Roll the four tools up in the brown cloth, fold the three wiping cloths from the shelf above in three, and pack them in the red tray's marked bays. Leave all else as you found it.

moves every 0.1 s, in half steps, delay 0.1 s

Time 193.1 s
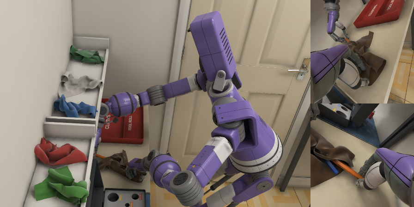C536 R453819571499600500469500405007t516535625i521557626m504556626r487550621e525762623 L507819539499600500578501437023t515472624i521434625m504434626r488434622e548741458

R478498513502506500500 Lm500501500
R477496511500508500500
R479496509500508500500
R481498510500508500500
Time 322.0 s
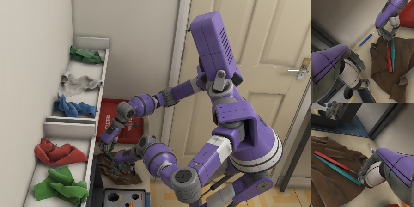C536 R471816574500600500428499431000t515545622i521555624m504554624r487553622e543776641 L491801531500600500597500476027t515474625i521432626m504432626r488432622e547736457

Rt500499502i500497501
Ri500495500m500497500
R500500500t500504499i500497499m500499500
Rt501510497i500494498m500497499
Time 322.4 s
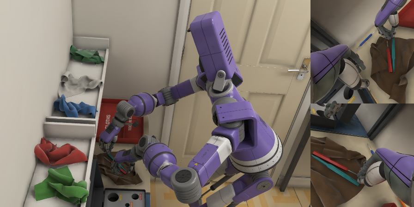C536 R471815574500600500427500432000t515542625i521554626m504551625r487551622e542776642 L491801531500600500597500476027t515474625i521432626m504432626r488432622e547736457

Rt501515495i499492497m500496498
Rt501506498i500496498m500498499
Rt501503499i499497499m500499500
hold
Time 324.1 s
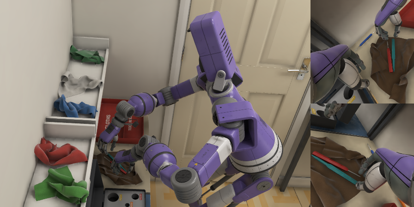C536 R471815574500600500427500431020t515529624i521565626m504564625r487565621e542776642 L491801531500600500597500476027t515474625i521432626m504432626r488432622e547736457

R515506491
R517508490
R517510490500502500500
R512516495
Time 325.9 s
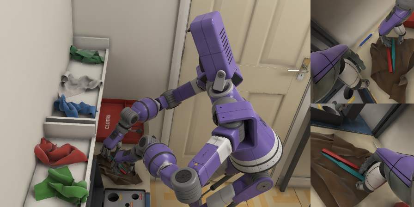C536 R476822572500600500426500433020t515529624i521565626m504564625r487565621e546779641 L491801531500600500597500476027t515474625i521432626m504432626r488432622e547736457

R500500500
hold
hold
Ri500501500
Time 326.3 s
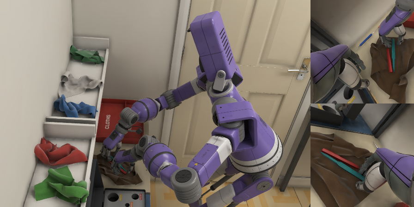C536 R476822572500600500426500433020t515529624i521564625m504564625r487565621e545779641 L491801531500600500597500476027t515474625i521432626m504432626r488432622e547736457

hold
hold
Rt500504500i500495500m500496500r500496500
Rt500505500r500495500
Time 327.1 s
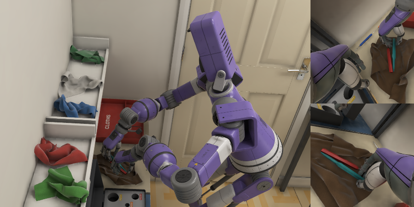C536 R475822571499600500426500433011t515533624i521559626m504559625r487560621e545779641 L491801531500600500597500476027t515474625i521432626m504432626r488432622e547736457

R502504500t500505499i500496499m500498500r500493500
Rt501511497i500493498m501497499r500494500
Rt501516495i500490497m501496498
Rt501516495r501497499
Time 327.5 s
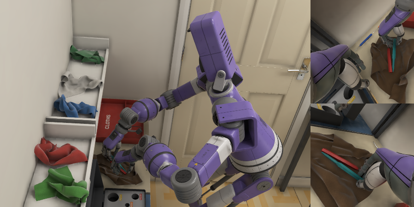C536 R476822571499600500426500433009t515533625i521557626m504557626r487553622e545779641 L491801531500600500597500476027t515474625i521432626m504432626r488432622e547736457

R500502500t501516495r501497499
hold
hold
hold
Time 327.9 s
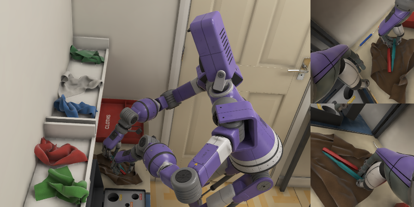C536 R475822571499600500426500433008t515534625i522557626m504556625r487553622e545779641 L491801531500600500597500476027t515474625i521432626m504432626r488432622e547736457

hold
hold
hold
R500502500
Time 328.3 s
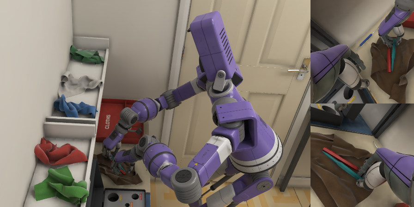C536 R475822571499600500426500433008t516534625i522557626m504556625r487553622e545779641 L491801531500600500597500476027t515474625i521432626m504432626r488432622e547736457

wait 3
R500498502
R498492501
R495486503
R493480504498502500500
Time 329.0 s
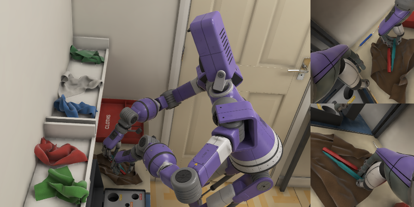C536 R475822572500600500426500433008t516534625i522557626m504556625r487553622e545779641 L491801531500600500597500476027t515474625i521432626m504432626r488432622e547736457

R492476506
R492476506500502498500
R495478505
R495480505
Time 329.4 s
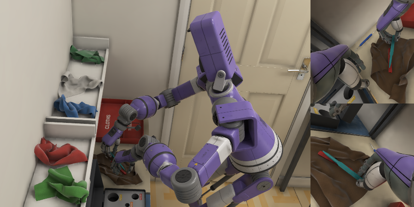C536 R474817573500600500425500434008t516534625i522557626m504556625r487552622e544778642 L491801531500600500597500476027t515474625i521432626m504432626r488432622e547736457

R497484503
R497490503
R498496501
hold
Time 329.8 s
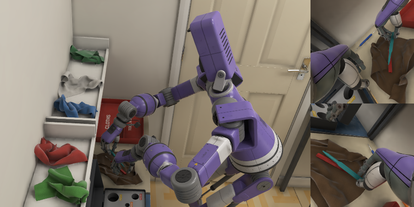C536 R473814573501600500425501434008t516534625i522557626m504556625r487552622e543777642 L491801531500600500597500476027t515474625i521432626m504432626r488432622e547736457

R500500500
hold
R500500500498502500500
R495498503498504501500
R488496505500508502500
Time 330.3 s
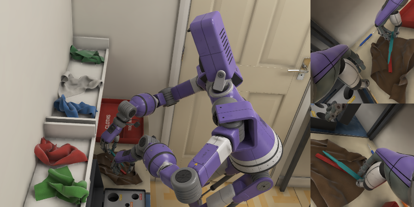C536 R473814574501600500425500434008t516534625i522557626m504556625r487552622e543776642 L491801531500600500597500476027t515474625i521432626m504432626r488432622e547736457

R481492510500512502500
R474490512498514501500
R469490515497518503500
R467490516499520506500
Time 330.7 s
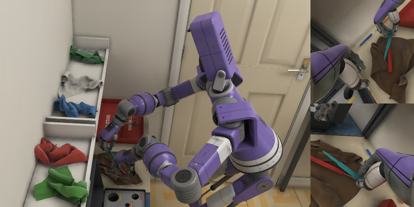C536 R469813575499600499420499440008t516534625i522557626m504556625r487552622e542776642 L491801531500600500597500476027t515474625i521432626m504432626r488432622e547736457

R465492514499522504500
R464496513499522504500
R462498513499522504500
R462500513499522504500
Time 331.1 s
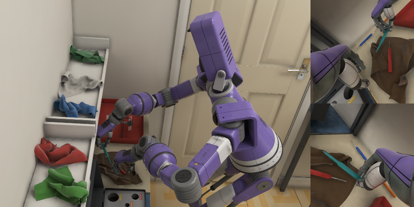C536 R462811578497600498412496453008t516534625i522557626m504556625r487552622e541776640 L491801531500600500597500476027t515474625i521432626m504432626r488432622e547736457

R462502513499522504500
R464502511499520504500
R464502513499522504500
R462502511499522506500
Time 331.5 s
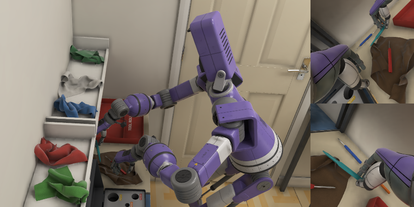C536 R454811581494600498406494467008t516534625i522557626m504556625r487552622e539776636 L491801531500600500597500476027t515474625i521432626m504432626r488432622e547736457

R462502513499522506500
R464504511499520504500
R466512512500520502500
R468524510500518502500
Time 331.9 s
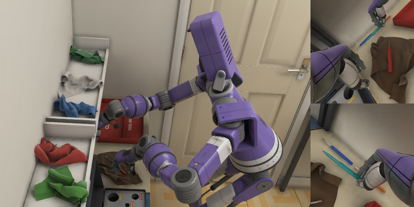C536 R447812584491600498402491481008t516534625i522557626m504556625r487552622e537775631 L491801531500600500597500476027t515474625i521432626m504432626r488432622e547736457

R478534507500514502500
R487540503
R496536501501504502500
R498528500
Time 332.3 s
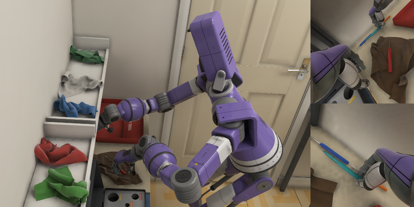C536 R442818585490599498401490491008t516534625i522557626m504556625r487552622e536775627 L491801531500600500597500476027t515474625i521432626m504432626r488432622e547736457

R500514500
hold
hold
R500500500
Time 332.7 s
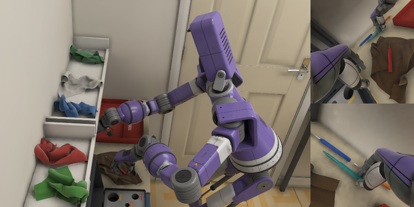C536 R441822585489599499401489492008t516534625i522557626m504556625r487552622e536776626 L491801531500600500597500476027t515474625i521432626m504432626r488432622e547736457

Rt500512497i499493498m500497499
Rt500504499i500497499m500499499r500499500
Rt500499500i500501500m500501500r500501500
Rt500499500i500501500m500502500r500502500
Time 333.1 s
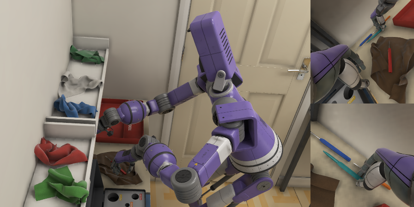C536 R441822585489599499401489492009t516533625i522557626m504556625r487552622e536776626 L491801531500600500597500476027t515474625i521432626m504432626r488432622e547736457

Rt500499500i500502500m500503500r500503500
Rt500498500i500503500m500503500r500503500
Rt500495499i500507499m500506500r500507500
Rt500496499m500506500r500511499
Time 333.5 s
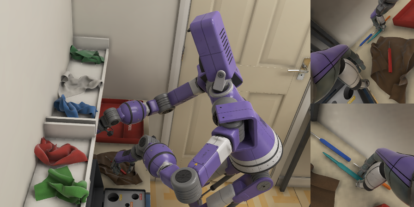C536 R441822585489599499401489492014t516531625i522560626m504559625r487556622e536776626 L491801531500600500597500476027t515474625i521432626m504432626r488432622e547736457

Rt500498499i499504499r500508499
Rr500505500
hold
Rt499501500
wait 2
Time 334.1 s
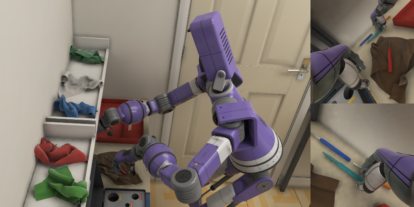C536 R441822585489599499401489492021t515529624i521565625m504565625r487565622e536776626 L491801531500600500597500476027t515474625i521432626m504432626r488432622e547736457

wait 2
R500488498500498498500
R502474499500496498500
R507460496500492500500
R514458493500488498500e496490524
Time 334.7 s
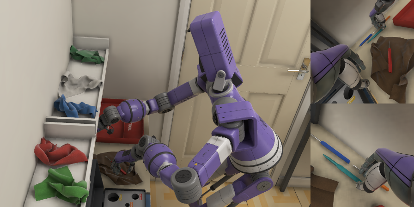C536 R442818585490599499401490490021t515529624i521565625m504565625r487565622e536775626 L491801531500600500597500476027t515474625i521432626m504432626r488432622e547736457

R525466484500482498500
R532482479501478496500
R540494473501474496500
R539494475501476496500
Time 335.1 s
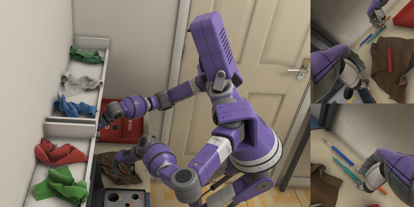C536 R447812581491600498403491477021t515529624i521565625m504565625r487565622e536775631 L491801531500600500597500476027t515474625i521432626m504432626r488432622e547736457

R540496473501476496500
R540496473501474496500
R540496473501474496500
R542494474501474496500
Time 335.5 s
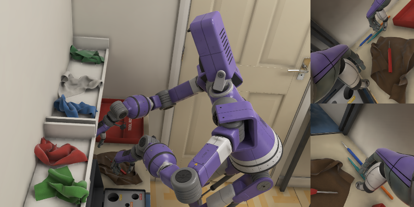C536 R456812576494600498409493460021t515529624i521565625m504565625r487565622e538776634 L491801531500600500597500476027t515474625i521432626m504432626r488432622e547736457

R541494475501476496500
R539496475501476496500
R539498475501474496500
R540498473501474496500
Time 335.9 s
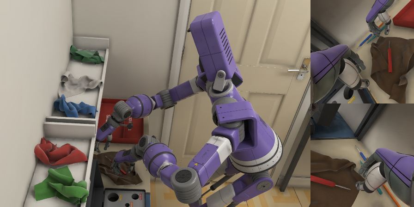C536 R464810571496600498417496444021t515529624i521565625m504565625r487565622e539776636 L491801531500600500597500476027t515474625i521432626m504432626r488432622e547736457

R545504470501476496500
R546512466501478496500
R548518467501480496500
R543520468503482497500
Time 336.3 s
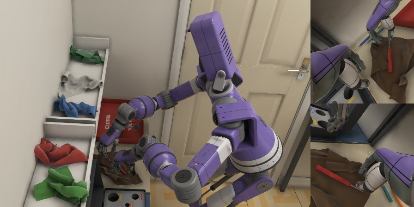C536 R473812564499600498427498431021t515529624i521565625m504565625r487565622e540777636 L491801531500600500597500476027t515474625i521432626m504432626r488432622e547736457

R535530476502486499500
R523538483500490498500
R510538492
R503528497
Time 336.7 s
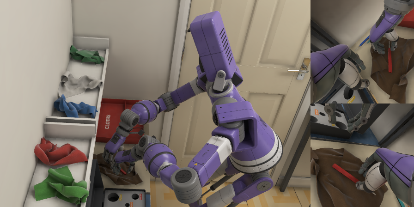C536 R479818560500600500434500425021t515529624i521565625m504565625r487565622e542779635 L491801531500600500597500476027t515474625i521432626m504432626r488432622e547736457

R500516500
hold
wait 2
R500502502
R500504502
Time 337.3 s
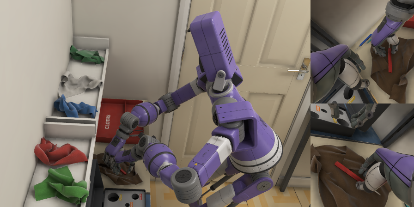C536 R480821560501600500434500425021t515529624i521565625m504565625r487565622e543780634 L491801531500600500597500476027t515474625i521432626m504432626r488432622e547736457

R500506500
R498508500
hold
R500502500
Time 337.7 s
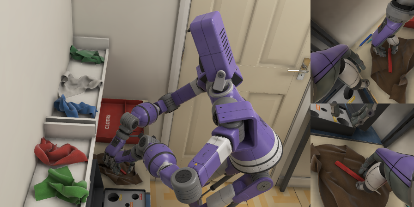C536 R479822560500600500434500425021t515529624i521565625m504565625r487565622e543780634 L491801531500600500597500476027t515474625i521432626m504432626r488432622e547736457

R500500500
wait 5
Rt500502500i500498500m500497500r500496500
Rt500504500i500496500m500495500r500494500
R500502500r500494500
Rt500504500i500496500m500495500r500494500
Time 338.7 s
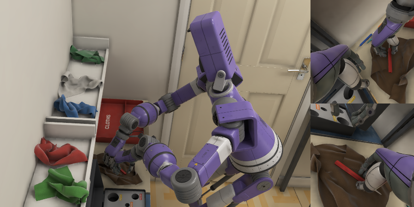C536 R479822560500600500434500425017t515531624i521563625m504562625r487562622e543780634 L491801531500600500597500476027t515474625i521432626m504432626r488432622e547736457

Rt500504500i500496500m500495500r500494500
R502504500i500496500m500495500r500494499
Rt500499500i500495500m499500500r500494499
Rt500501500i500498500m500499500
